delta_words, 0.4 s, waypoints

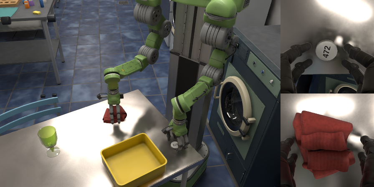R -147 995 1107, 0 100 0, -12 0 99, 126, tips 18 -73 147, 18 73 147, -18 73 147, -18 -73 147. L 179 995 879, 0 100 0, -45 0 89, 62, tips 18 39 147, 18 -39 146, -18 -39 146, -18 39 147. Base. Camera 1016, 0 61 79, 100 0 0

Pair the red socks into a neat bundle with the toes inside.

R down 6 tipaway 0t500502500i500500500m500498500r500500500 L down 6 tipaway 0 close 1t500499500i500501500m500501500r500499500 B500500500
